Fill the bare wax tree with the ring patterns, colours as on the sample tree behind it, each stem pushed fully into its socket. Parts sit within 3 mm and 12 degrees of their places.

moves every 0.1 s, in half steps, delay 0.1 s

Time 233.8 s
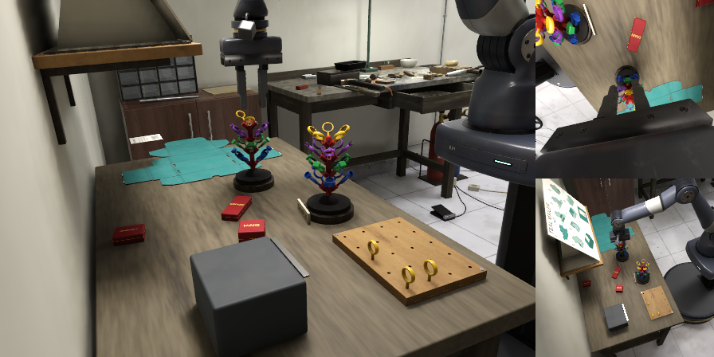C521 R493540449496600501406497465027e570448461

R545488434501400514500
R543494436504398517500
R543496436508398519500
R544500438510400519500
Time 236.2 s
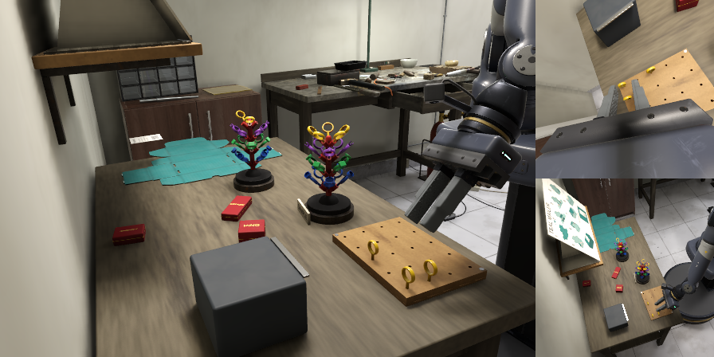C521 R547566366437574475474510596027e602447419

R509532489511484509500
R502520498504494504500
R502512500
hold
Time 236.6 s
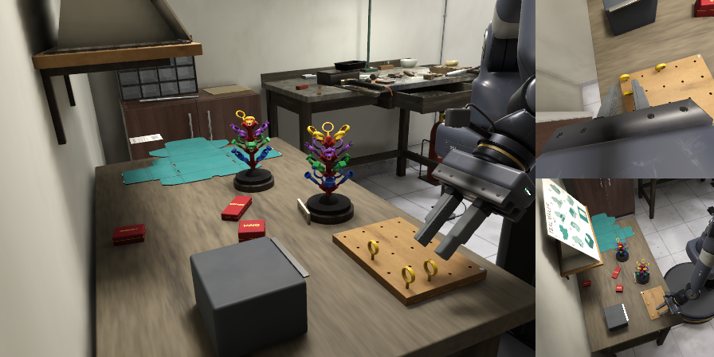C521 R549572363435572474463500593027e602453411

R500500502
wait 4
R498498504
hold
hold
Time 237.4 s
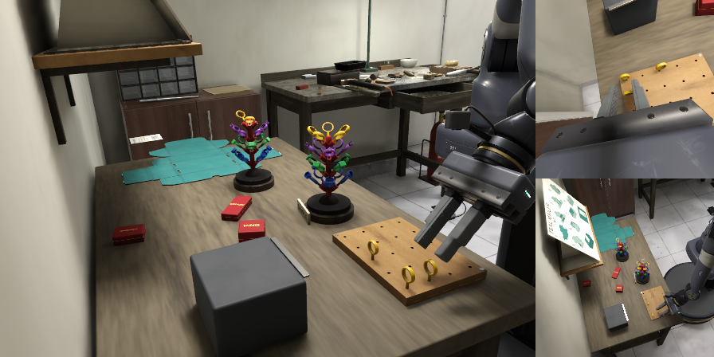C521 R549573363435572474463500593027e602454411

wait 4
R500506504
R500512504
R500518502
R500522502
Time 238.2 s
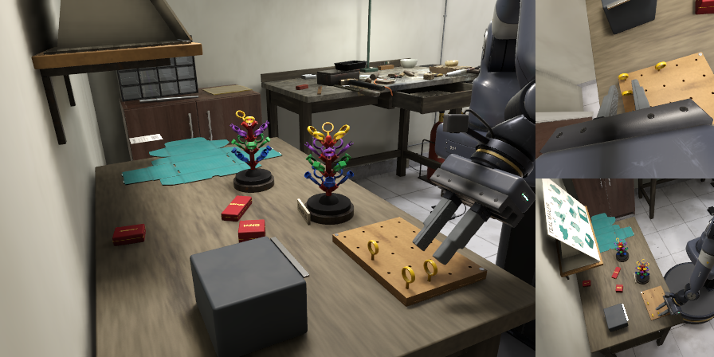C521 R549574363435572474463500593027e601455410

R502522502
R500516502
R500508502500498500500
R500504502
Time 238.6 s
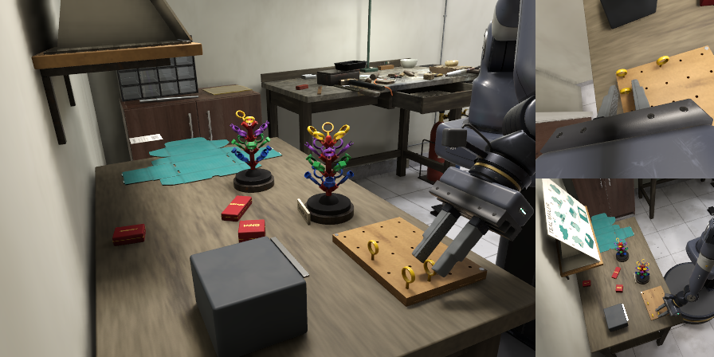C521 R549579363435572474463500593027e600458407

hold
hold
R500498504500500500493
hold
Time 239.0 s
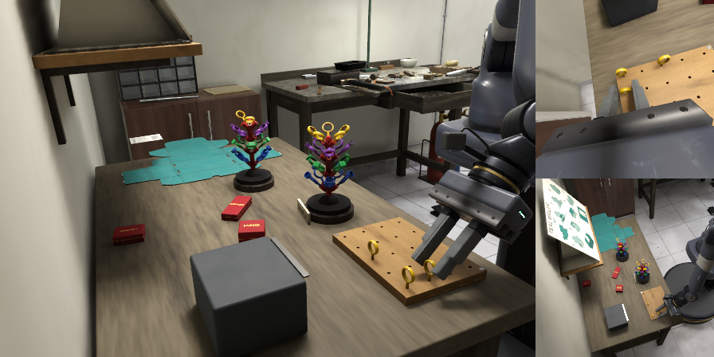C521 R549580363435572474462500593027e600459407

hold
hold
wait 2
R502480502
R502458502
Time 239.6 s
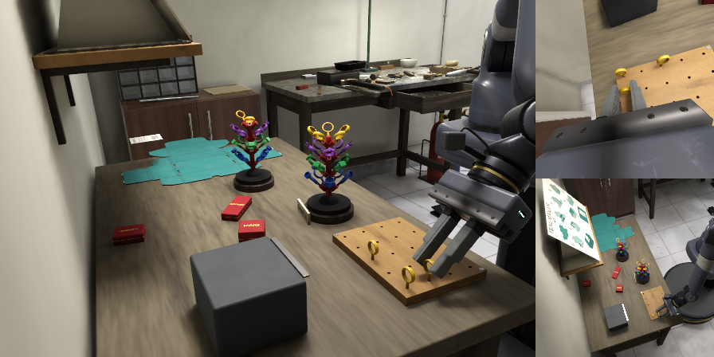C521 R549579363435572474462500593021e600458407

R499436508496504498500
R492426517493510493500
R478418544484522482500
R467420571474536473500
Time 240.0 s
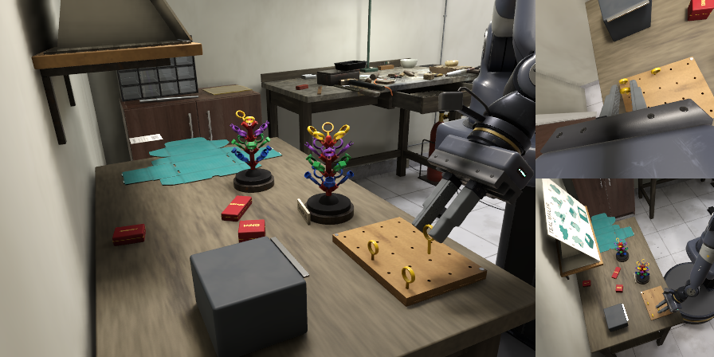C521 R548565366437573474468505594021e603450416

R460428582471544471500
R462438583473546469500
R464448581475546471500
R462452583475546471500
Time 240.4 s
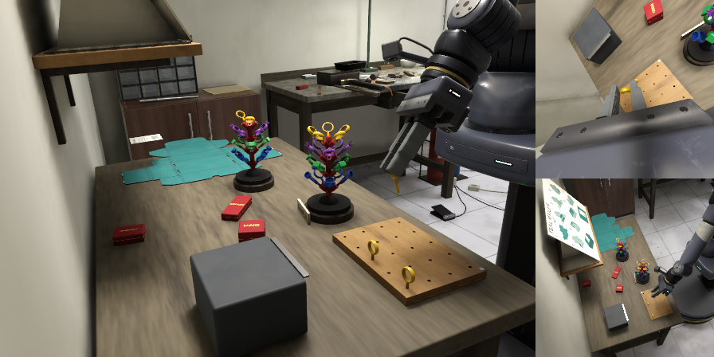C521 R539550383446581477503529596021e603437436

R459456588477550470500
R456456596475556469500
R453458610475564465500
R450464618477568464500
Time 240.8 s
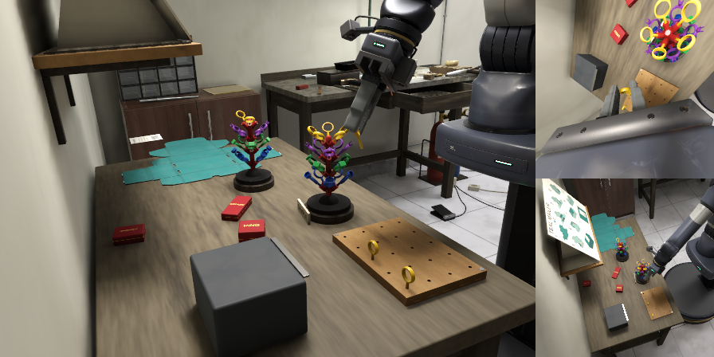C521 R530541403457588481547540579021e605432451

R448474619479568466500
R448484621483570468500
R448494623487570469500
R447500627491570469500
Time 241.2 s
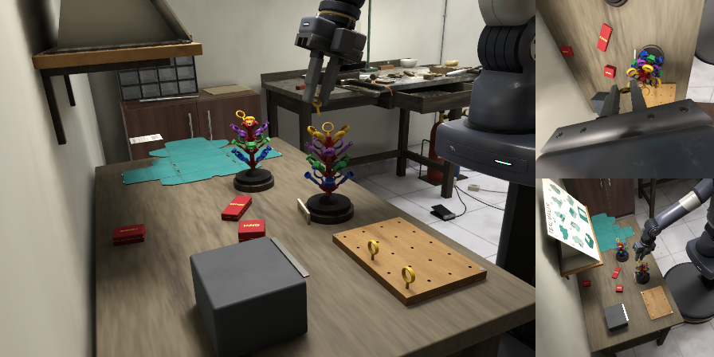C521 R518535429472595486587531538021e602432460

R449508626495568469500
R450514622499568472500
R450520620501566474500
R452522616502564476500
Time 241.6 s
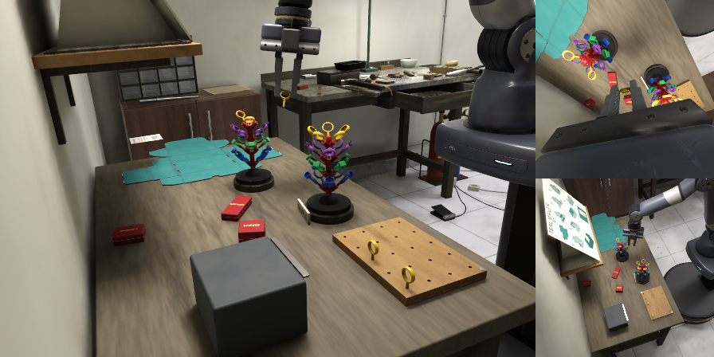C521 R506537456488599492599511488021e589436466

R458524596506554482500
R467524573505542486500
R478522544505528490500
R484520524505516494500
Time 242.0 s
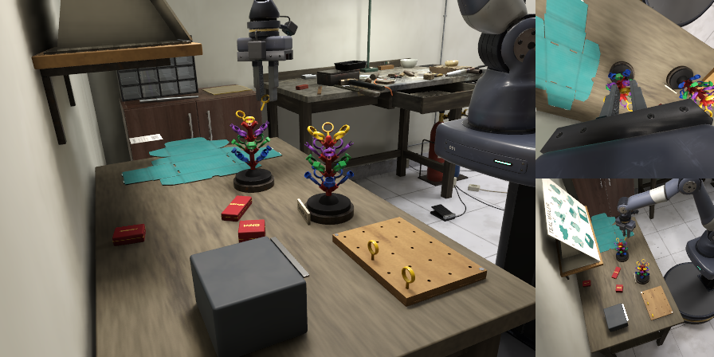C521 R498542475500600496588499452021e575445472

R489514507502506498500
R496508500
R500502496
hold
